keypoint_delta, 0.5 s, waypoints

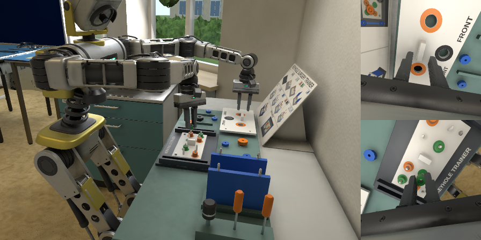R 49 396 903, 7 99 -13, -87 0 -50, 16. L 295 403 1128, 0 100 0, -98 0 20, 30. Base. Camera 496, 1 39 92, 100 -2 0

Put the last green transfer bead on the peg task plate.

R496515505486501494513501511 L500500500500500499500500500
